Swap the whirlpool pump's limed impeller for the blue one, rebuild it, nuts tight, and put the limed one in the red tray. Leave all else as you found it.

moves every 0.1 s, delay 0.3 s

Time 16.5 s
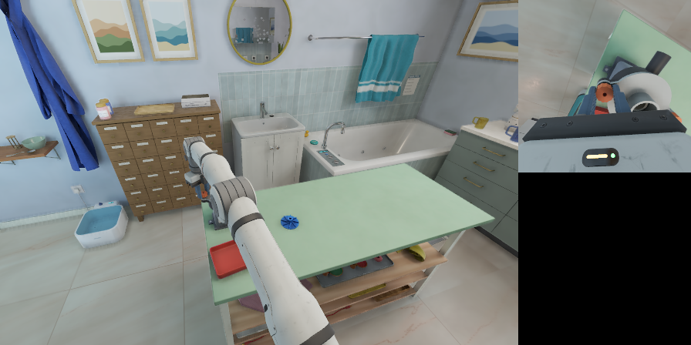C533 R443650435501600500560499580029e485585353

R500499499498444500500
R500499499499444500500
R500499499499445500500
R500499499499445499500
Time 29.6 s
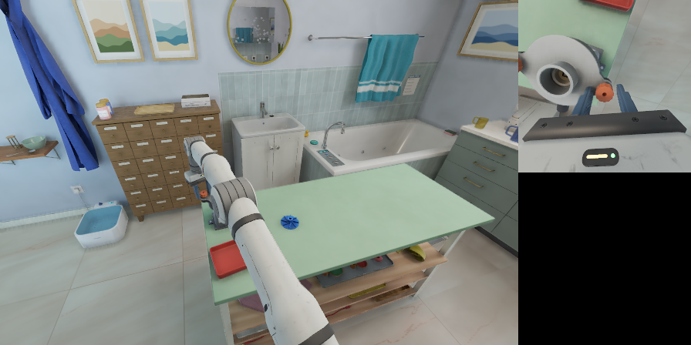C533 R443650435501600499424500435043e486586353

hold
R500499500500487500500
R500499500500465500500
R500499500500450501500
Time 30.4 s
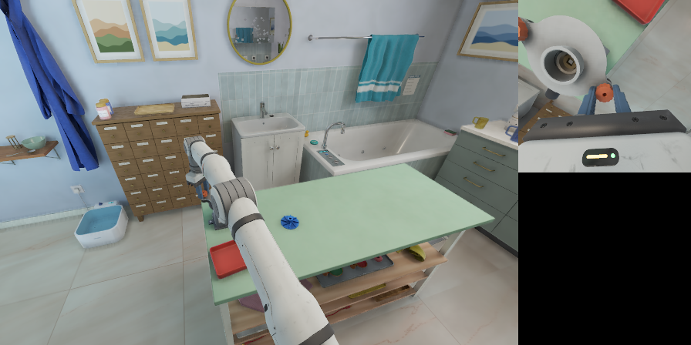C533 R443650435501600499469500405029e486586353

R499499499499444501500
R499499499499444501500
R499499499499445501500
R500499499499445501500
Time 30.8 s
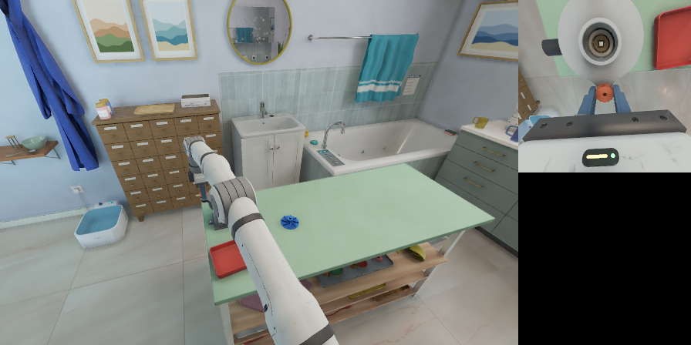C533 R443650435501600500540499408029e486585352

R500499499499445501500
R500499499499445500500
R500499499499444500500
R500499499499444500500
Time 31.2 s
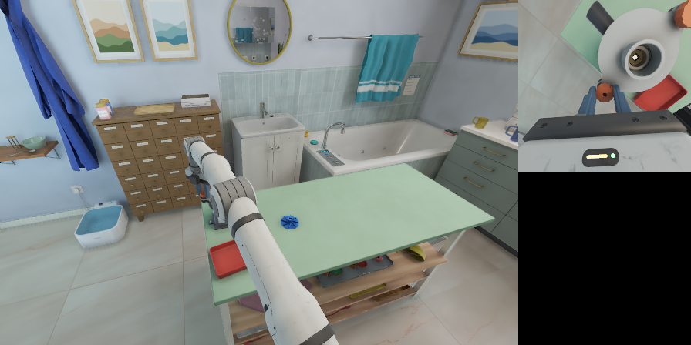C533 R443650435501600500595499469029e486585352

R500499499499445500500
R500499499499445500500
R501499499499445500500
R501499499499445500500
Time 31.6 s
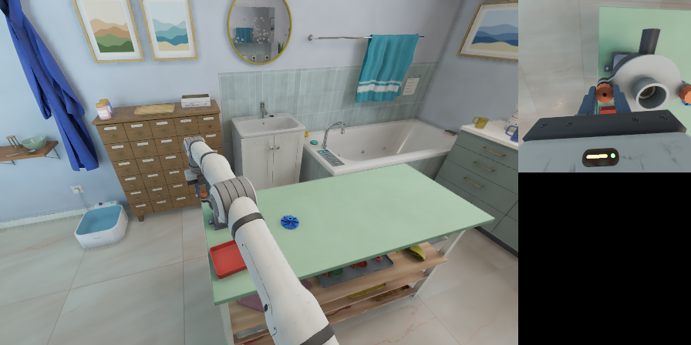C533 R443650435501600500581499558029e486585352

R501499499499445500500
R501499499499444500500
R501499499499444500500
R501499499499445499500
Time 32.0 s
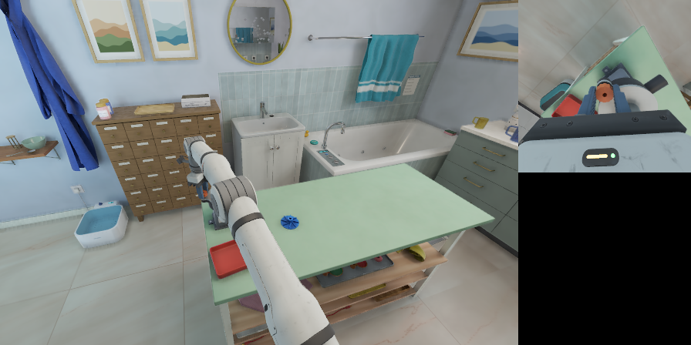C533 R443650435500600500522500598029e486585352

R501498499499445499500
R501498500499445500500
R501497500500445500500
R500496500500444500500
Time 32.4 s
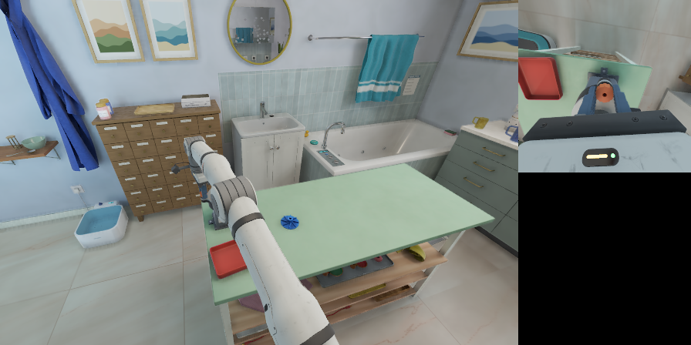C533 R443650435500600500434500575029e486585353

R500496500500444500500
R500495500500457500500
R500495500500480500500
R500495500500495500500
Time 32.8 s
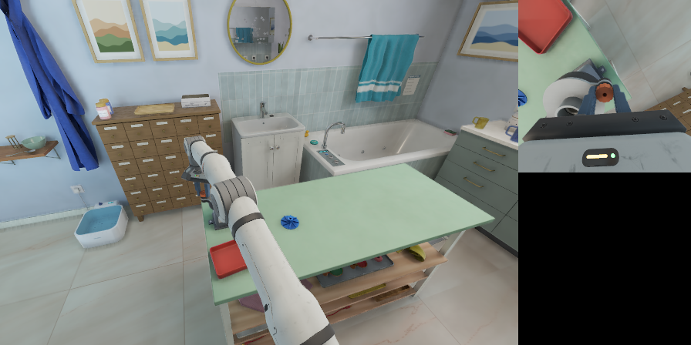C533 R443650435500600499401500512029e486585352

hold
hold
R500495500500501500513
hold
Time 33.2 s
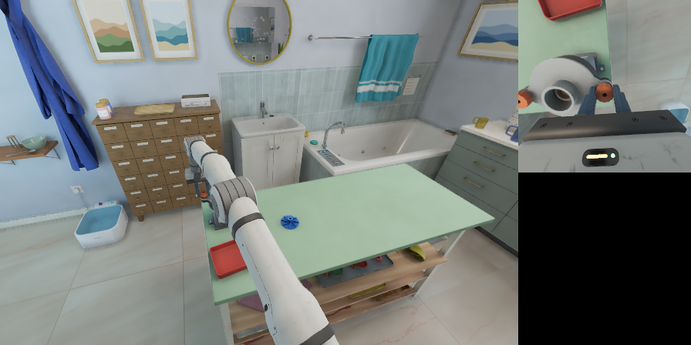C533 R443650435500600499404500473029e486585352

hold
hold
hold
hold
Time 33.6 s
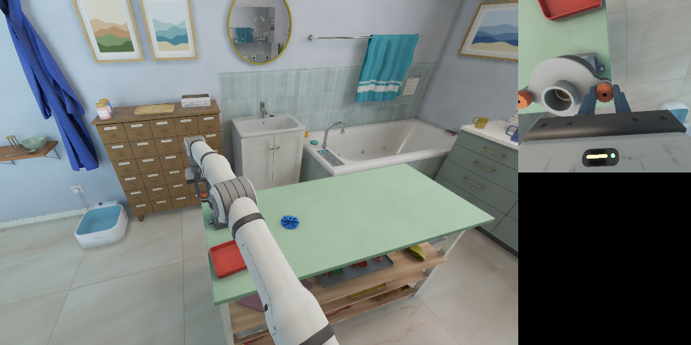C533 R443649435500600499404500473032e486585352

R500500499500512500500
R500500499500534499500
R500500500500550499500
R500501500500555500500
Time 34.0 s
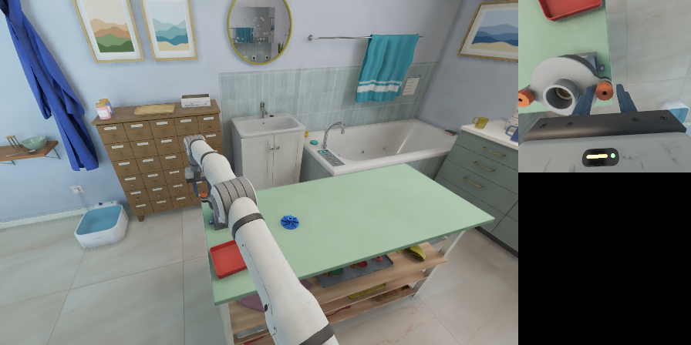C533 R443649435500600499403500475042e486585353

R500500500500555500500
R500499500500555500500
R500500500500555499500
R501500499500555499500
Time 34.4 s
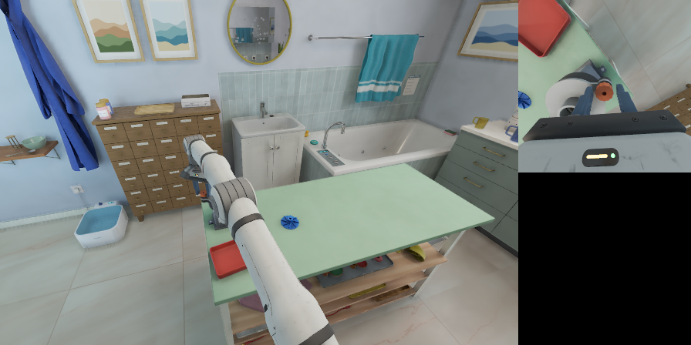C533 R443649435501600499407501537042e486586353

R500500499500555500500
R500499500501556500500
R500500500500556499500
R500500499500555499500
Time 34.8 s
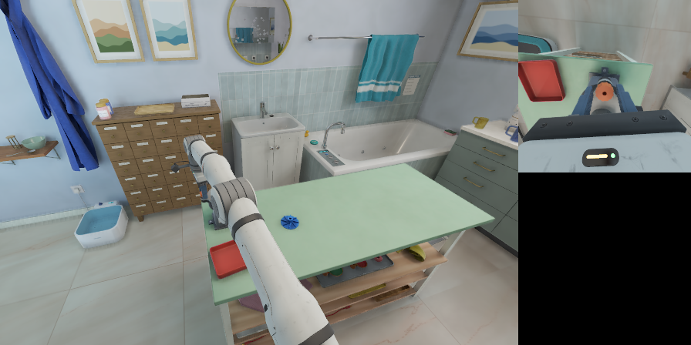C533 R443649435501600499465501594042e486586353

R500501500500555500500
R500499500500555500500
R501500500500555500500
R500501500500555500500
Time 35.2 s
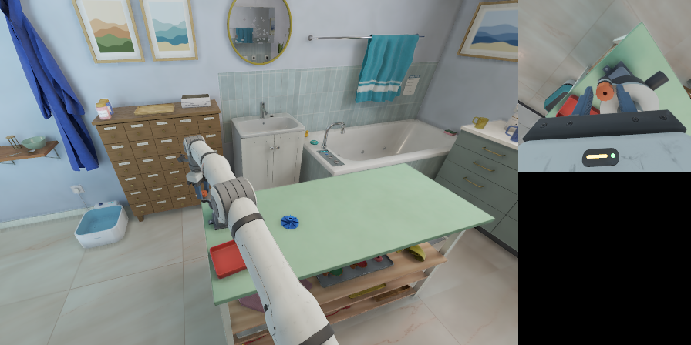C533 R443649435501600499546500589042e486586353

R500500499500555500500
R500500499500555500500
R500499500500556500500
R500500500500556500500
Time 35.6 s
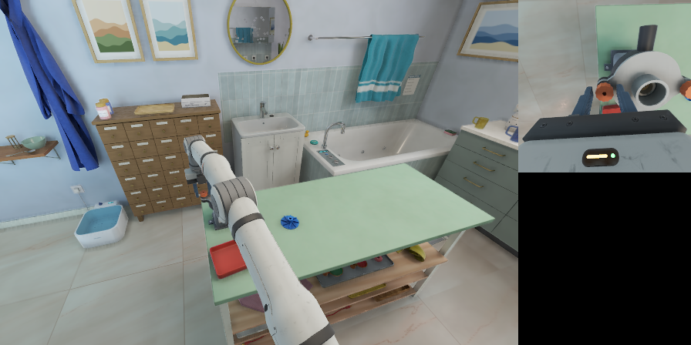C533 R443649435501600499597500525042e486586353

R500500500500555499500
R500500500500555499500
R500500500500555500500
R500500500500555500500
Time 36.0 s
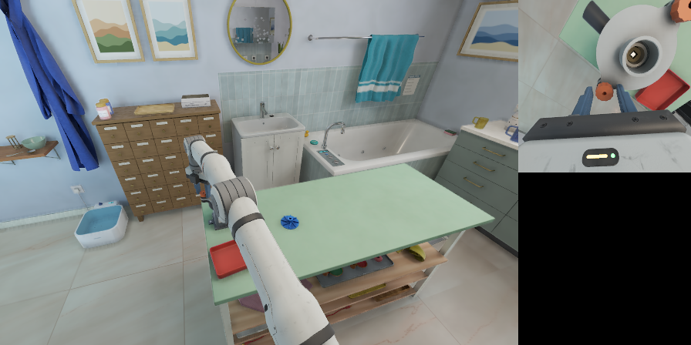C533 R443649435500600499583499445042e486585353

R500500500500555500500
R500500499501555500500
R500499499501555499500
R500499499500555499500
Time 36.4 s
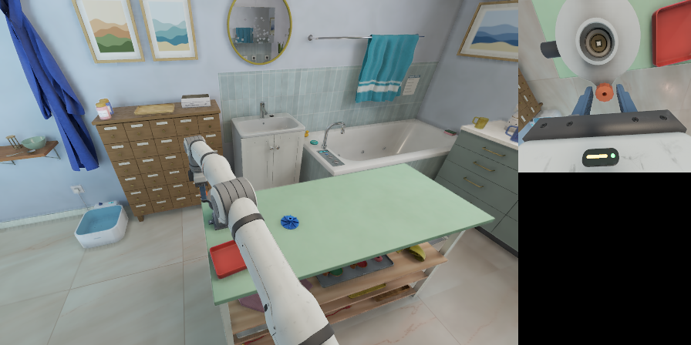C533 R443649435501600499515499401042e486586353

R500501500500543500500
R500500501500521500500
hold
hold
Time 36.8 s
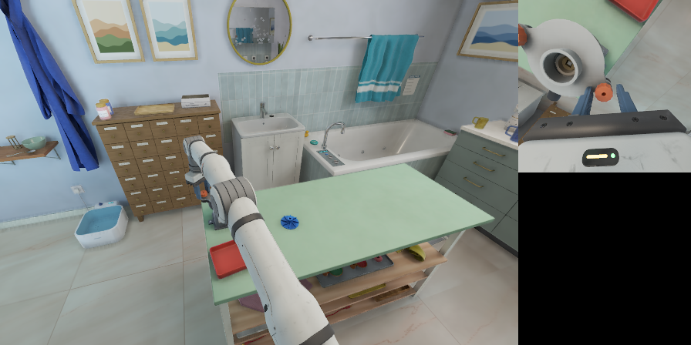C533 R443649435501600499437500422042e485586353

R500500500
R501499499500500500460
R500499499500500500460
R500500500500500500460
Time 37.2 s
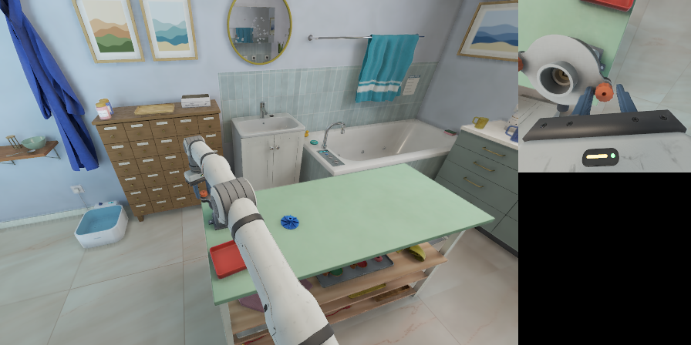C533 R443650435501600499424500435042e486586353

R500500500500500500466
hold
hold
R500500500500487501500
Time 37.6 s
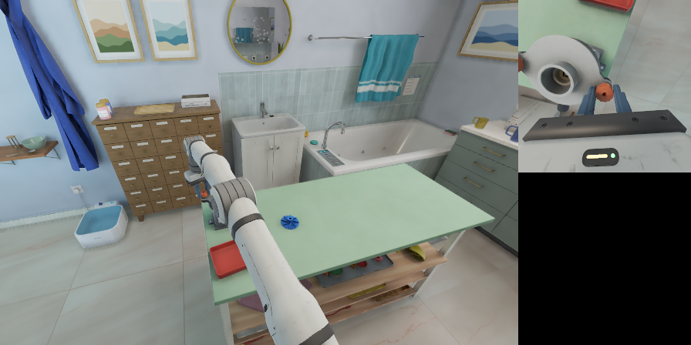C533 R443649435501600499424500435030e485586353

R500500500500465501500
R500500500500450501500
R500500500500446501500
R500500499500445501500
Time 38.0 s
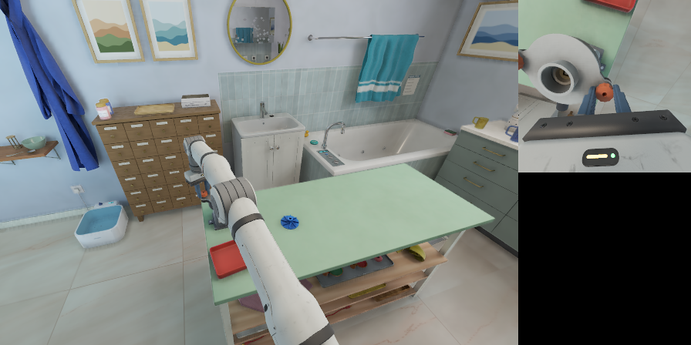C533 R443649435501600499434500424029e486586353

R500500499499445501500
R500500499499445501500
R500500499499444501500
R500500499499444501500
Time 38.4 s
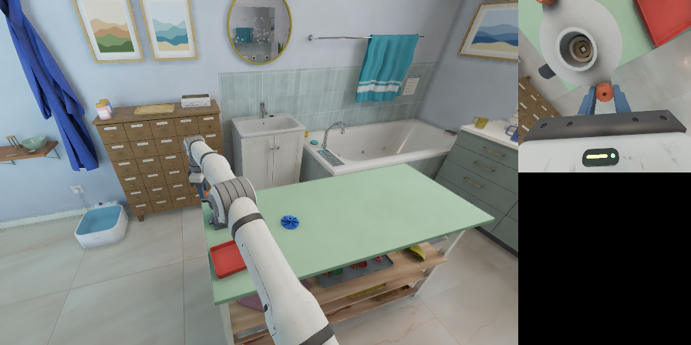C533 R443649435501600500510500401029e486585352

R500500499499445500500
R500500499499445500500
R500500499499445500500
R500500499499445500500
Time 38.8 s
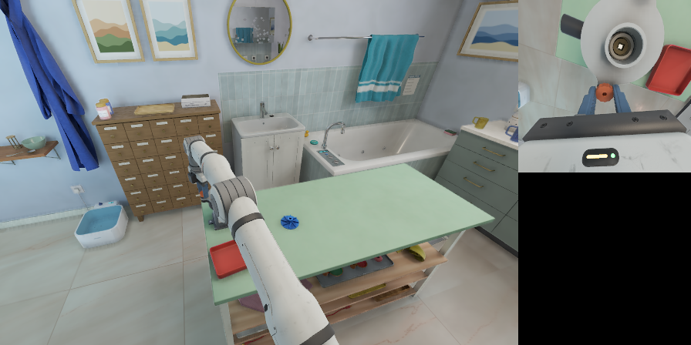C533 R443649435501600500574500433029e486585352

R500500499499445500500
R500500499499444500500
R500500499499444500500
R500500499499445500500
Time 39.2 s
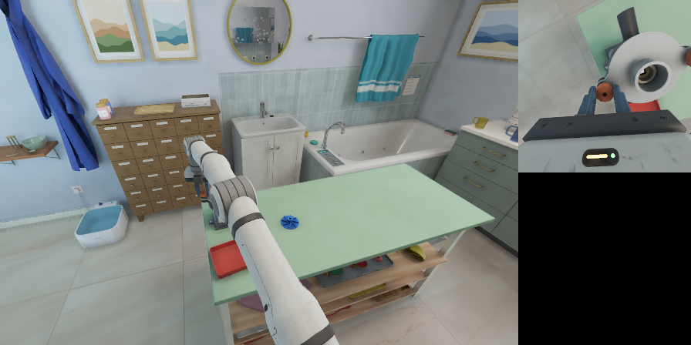C533 R443649435500600500600500510029e486585352

R500500499499445500500
R500500499500445500500
R500500499500445500500
R500500500500444500500
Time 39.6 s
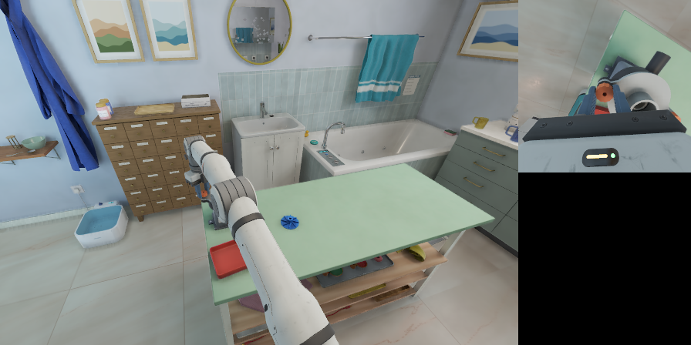C533 R443649435500600499551501586029e486586353

R500500500500444500500
R501500500500445500500
R500499499500445500500
R500498500500445501500
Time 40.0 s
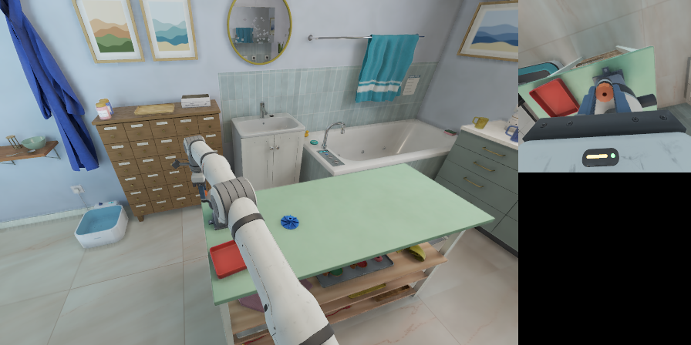C533 R443649435501600499480501598029e486586353

R500498500500445501500
R501498500500445500500
R500498500500445500500
R500498500500457500500
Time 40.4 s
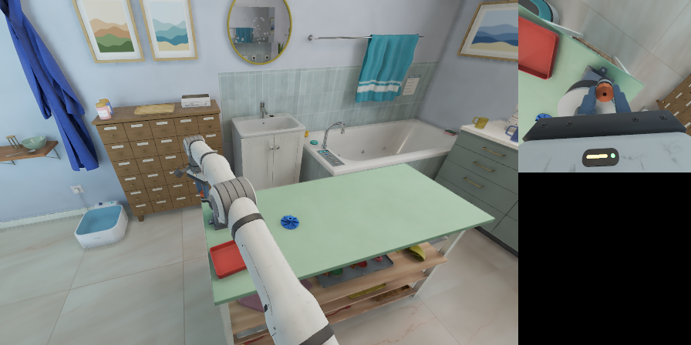C533 R443649435501600499414501551029e486586353

R500499500500479500500
hold
hold
hold
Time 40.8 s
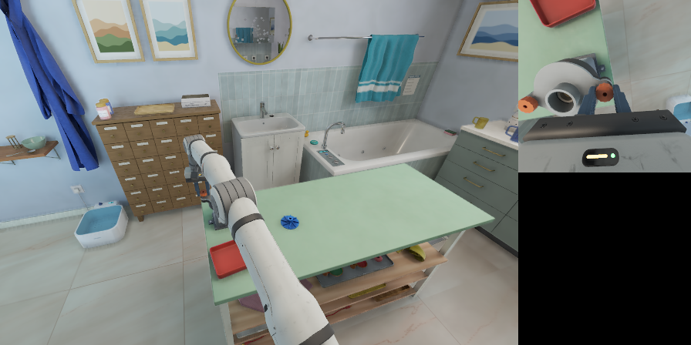C533 R443648435501600499403501474029e486586353

R500493499500501500500
R500487499500503500500
R500482500500507500500
R502481499500511500500
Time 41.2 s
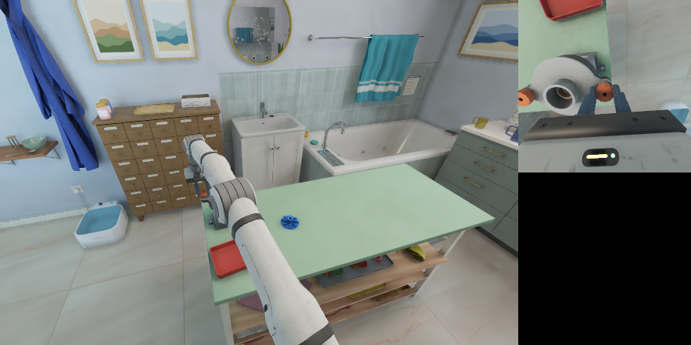C533 R443648435501600499404501473029e486586353

R509483497500515500500
R518486493500518500500
R526492490500519500500
R530497489500519500500
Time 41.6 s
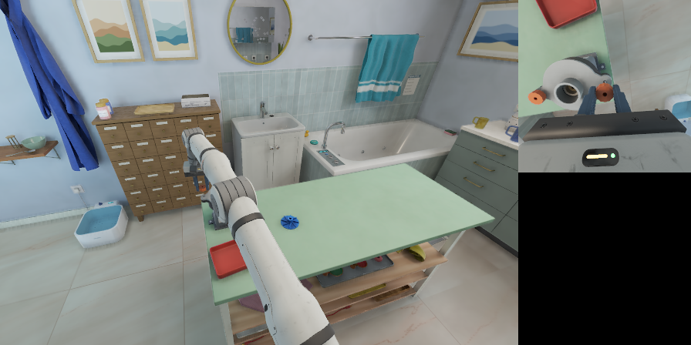C533 R444641434501600499401501486029e486585352

R532499489500519500500
R531498489500519500500
R531498489500519500500
R531499488500519500500
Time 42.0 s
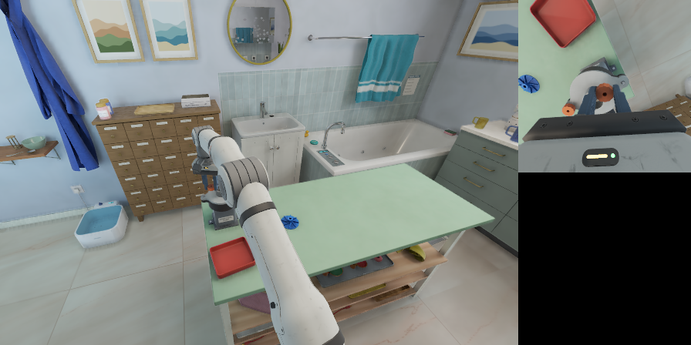C533 R457638430500600499402501518029e495565346

R531500489500519499500
R529502490500519499500
R528505490500519500500
R526508490500519500500
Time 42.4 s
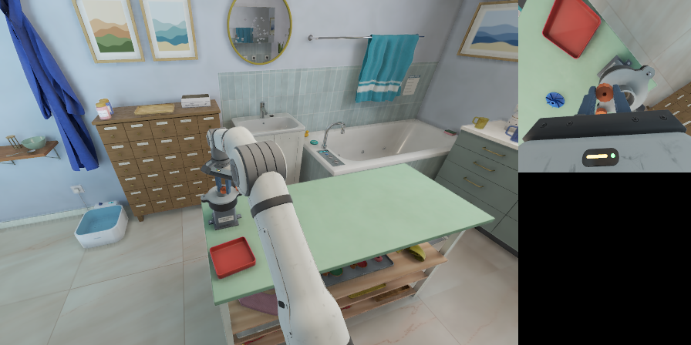C533 R469638425500600499409500542029e501556343

R525512491499519500500
R522516492499519500500
R521519493500519499500
R520522493500519499500
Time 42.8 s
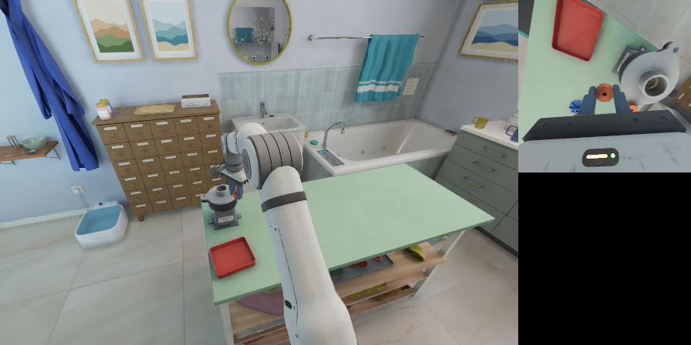C533 R482642421500600499428501569029e508549339

R518524493500519500500
R517526494500519500500
R517527494500519500500
R517527494500519500500
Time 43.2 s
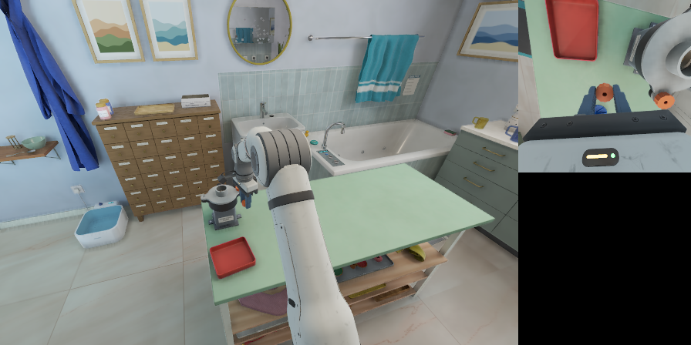C533 R490650418500600499448501585029e511548339

R518527494500519500500
R517527494500519499500
R517527494500519499500
R517527494500519500500
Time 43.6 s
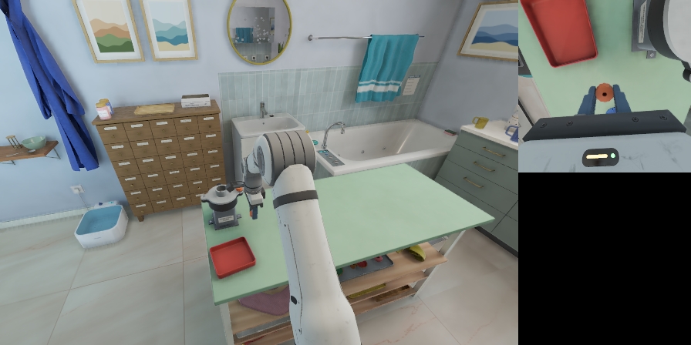C533 R497662416500600499475501597029e513550341

R516527494500519500500
R513528495500519500500
R507528497501519500500
R503528499500517499500
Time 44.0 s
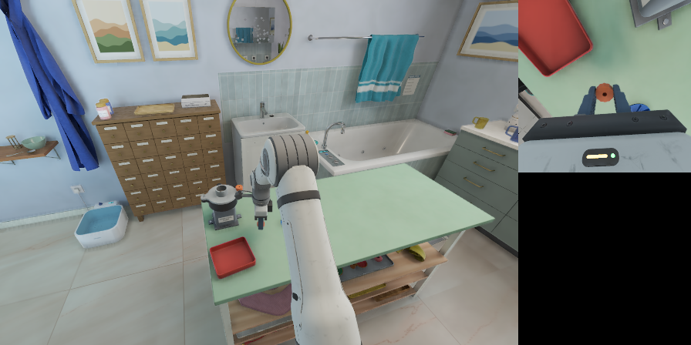C533 R505676413500600499508501600029e517554346

R501523499500513499500
R500517500500509500500
R500512499500505500500
R500510500
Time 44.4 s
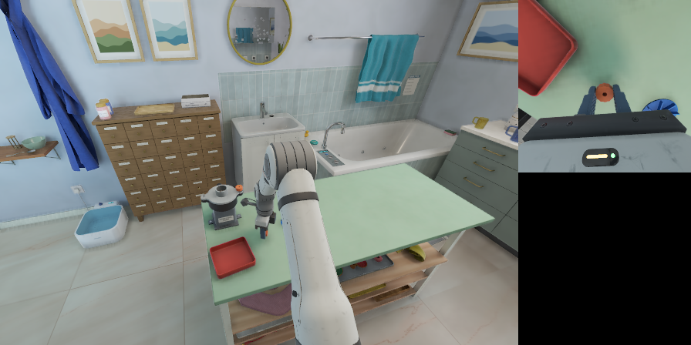C533 R507687412501600499532501595029e517560350

R500506500
hold
R500504500500500500500
hold
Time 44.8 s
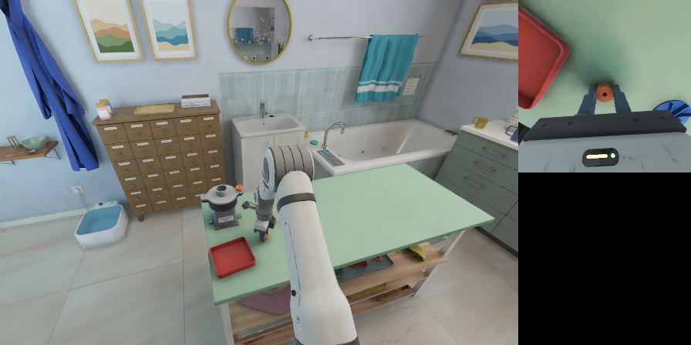C533 R507691412501600499537501593029e517562352

hold
R500504500500500500518
hold
hold
hold
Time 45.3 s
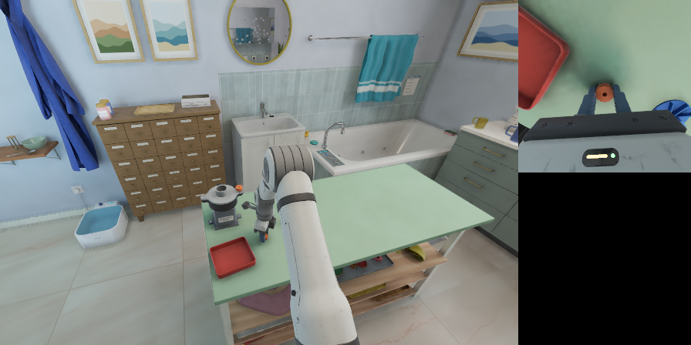C533 R507691412500600500537500593029e517562352

hold
hold
hold
hold
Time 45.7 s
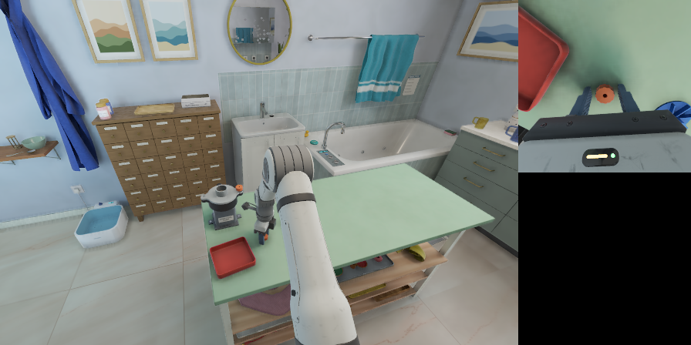C533 R507692412500600500537500593047e517562352

R500491500
R500481500500502500500
R500475500500508500500
R499473501499514500500
R496474504499517500500
